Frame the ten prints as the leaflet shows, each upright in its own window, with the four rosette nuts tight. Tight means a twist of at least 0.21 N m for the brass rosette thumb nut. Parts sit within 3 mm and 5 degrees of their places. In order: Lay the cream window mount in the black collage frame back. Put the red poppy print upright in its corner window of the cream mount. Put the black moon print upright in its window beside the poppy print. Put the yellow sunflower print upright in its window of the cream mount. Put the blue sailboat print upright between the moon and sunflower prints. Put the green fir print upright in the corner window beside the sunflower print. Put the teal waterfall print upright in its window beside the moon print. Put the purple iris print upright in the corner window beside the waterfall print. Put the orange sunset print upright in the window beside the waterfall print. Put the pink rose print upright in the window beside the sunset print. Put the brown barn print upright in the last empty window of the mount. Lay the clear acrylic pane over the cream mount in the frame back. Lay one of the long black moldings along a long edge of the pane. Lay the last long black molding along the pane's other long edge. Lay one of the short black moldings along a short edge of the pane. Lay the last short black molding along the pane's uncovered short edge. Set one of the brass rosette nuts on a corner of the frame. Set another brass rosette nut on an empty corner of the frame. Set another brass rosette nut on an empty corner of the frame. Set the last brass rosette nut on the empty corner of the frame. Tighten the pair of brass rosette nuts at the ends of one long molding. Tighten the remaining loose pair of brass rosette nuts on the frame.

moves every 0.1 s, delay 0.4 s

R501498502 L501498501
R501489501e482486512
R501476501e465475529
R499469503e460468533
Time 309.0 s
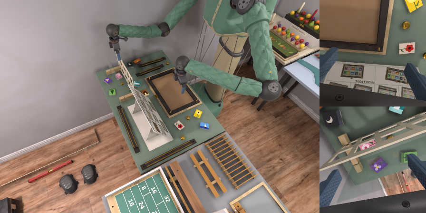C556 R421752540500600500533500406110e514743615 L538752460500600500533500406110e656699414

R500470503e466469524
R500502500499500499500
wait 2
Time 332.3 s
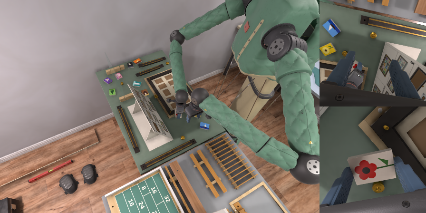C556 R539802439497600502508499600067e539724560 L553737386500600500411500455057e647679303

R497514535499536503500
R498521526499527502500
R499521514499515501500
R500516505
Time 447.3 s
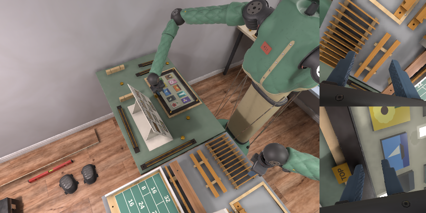C556 R508810491528595515584469544030e540696583 L621737315500600500436500423057e741678276

R506470445493481501500
R507473441493480501500e479505462
R507474442494480501500
R507474442494480501500
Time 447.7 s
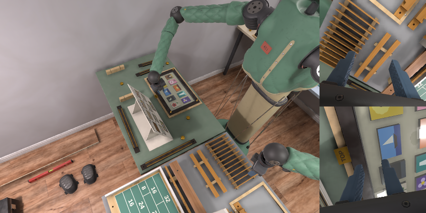C556 R509799485526596514581471551033e538693583 L621737316500600500436500423057e741678276

R507474442494480501500
R507473442494480502500
R507474444494480502500e482501455
R507474443494479502500e482499451
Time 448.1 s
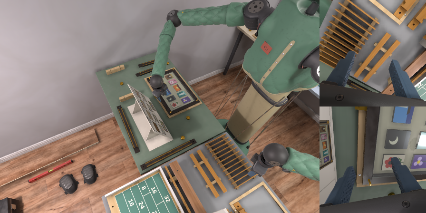C556 R511788461521597511564478574060e531694571 L621737315500600500436500423057e741678276

R506474444495480502500e483497449
R507473442495480502500
R507474443495480503500
R506475445496480503500
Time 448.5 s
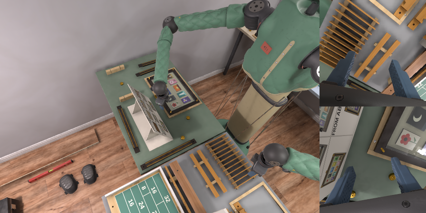C556 R514776433515598508536487592060e522694549 L621737315500600500436500423057e741678276

R506474442496479503500
R507477442496479503500
R507482443496479503500e495492441
R507491441497479503500
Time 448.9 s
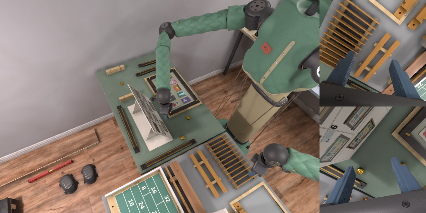C556 R517767411511599506511493599060e518693533 L621737315500600500436500423057e741678276

R506503444497480504500
R506524453497483503500
R504538466498487503500
R503539483499493502500
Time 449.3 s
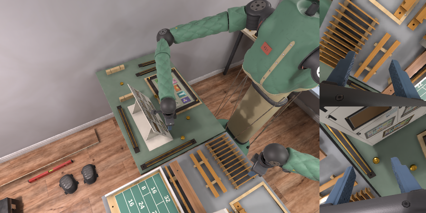C556 R519758386505600503480498598060e515690510 L621737315500600500436500423057e741678276

R502529495
R500516501499500500500
hold
hold
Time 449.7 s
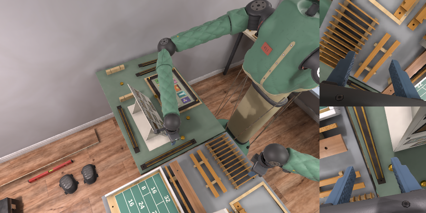C556 R521766365501600501456499590060e517693491 L621737315500600500436500423057e741678276

hold
R501513501
R500528501e507513490
R501545502e510519488
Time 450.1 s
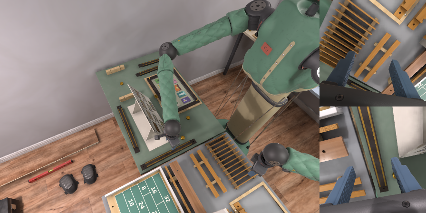C556 R522774363500600501454500589060e519697488 L621737316500600500436500423057e741678276

R501553501499499500500
R502559502
R501555501
R501547501
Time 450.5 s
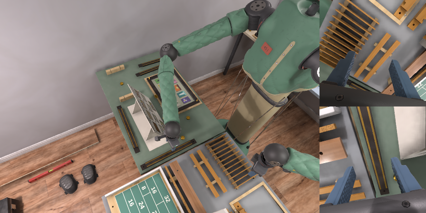C556 R522780363500600501454500589060e520700487 L621737315500600500436500423057e741678276

R501535501
R501524502
R501515501500500501469
R500506502
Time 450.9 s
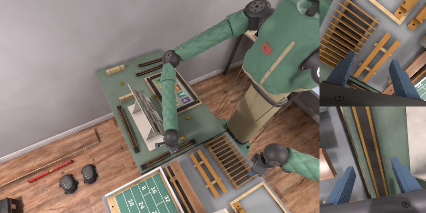C556 R522804363501600500453500589060e526710484 L621737315500600500436500423057e741678276

hold
R500498502
hold
hold
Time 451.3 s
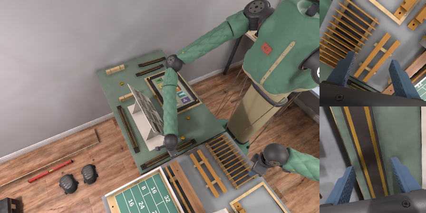C556 R522816363500600500454500589060e530716482 L621737315500600500436500423057e741678276

hold
R501498501500500500493
R500497501500500500504
hold
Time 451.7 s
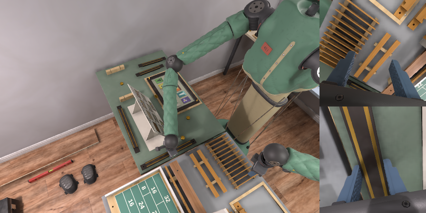C556 R522817363500600500454500589035e530716482 L621737315500600500436500423057e741678276

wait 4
R501488501
R501476501e495489497
R500458501e490481500
R500443501e487476503
R501436501e486473503
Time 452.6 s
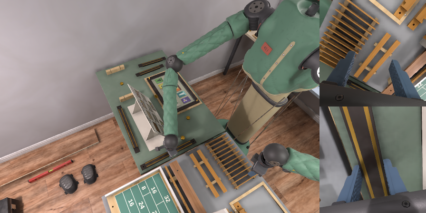C556 R522817363500600501454499589036e530716482 L621737315500600500436500423057e741678276

R500433502
R501433503
R501431506500502500500
R502432509500503499500
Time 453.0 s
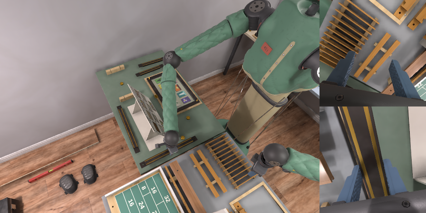C556 R522801363500600500453500589036e525709485 L621737315500600500436500423057e741678276

R502433512500504499500e489471508
R502434515500504500500e489470509
R503438520500506500500e491474512
R505448534500511500500e492480527
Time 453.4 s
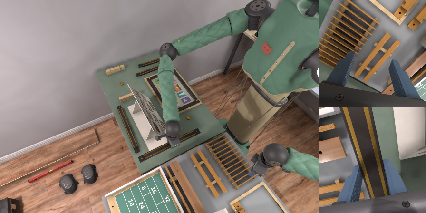C556 R522774364499600500454500589036e519697489 L621737315500600500436500423057e741678276

R508464548500515499500
R509480560500519499500
R509492566500521499500
R510499568501522500500
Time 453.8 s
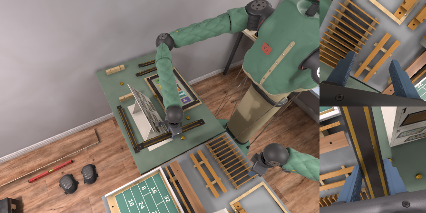C556 R523747370499600500461500592036e514684497 L621737315500600500436500423057e741678276

R510500567501522500500
R510502565501521500500
R510508565500521499500e515502559
R510515562500520499500e517501557
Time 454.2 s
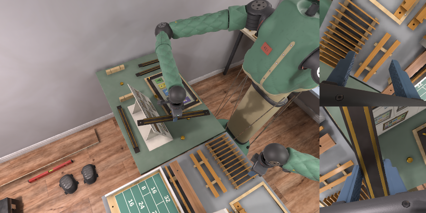C556 R526737392500600499485501599036e513681519 L621737315500600500436500423057e741678276

R509523563500520499500
R509527562500520500500
R509527561500520500500
R509526560501519500500
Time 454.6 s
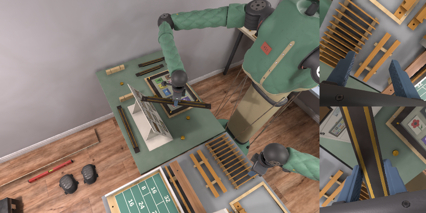C556 R530739420499600500516500599036e517682545 L621737315500600500436500423057e741677276

R509526561501520500500
R509526560500519500500
R509527560500519500500
R510526559500519500500
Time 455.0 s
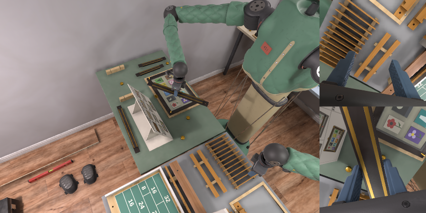C556 R534749445500600500544500590036e528683571 L621737315500600500436500423057e741678276

R509526559500520500500
R509525558500519500500
R508522552500516500500
R506516537500512500500
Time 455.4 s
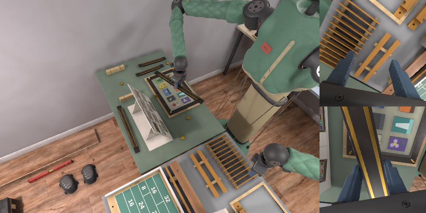C556 R537761470500600500568500574036e542681594 L621737315500600500436500423057e741678276

R504510523501508500500
R502504511
hold
R501498500
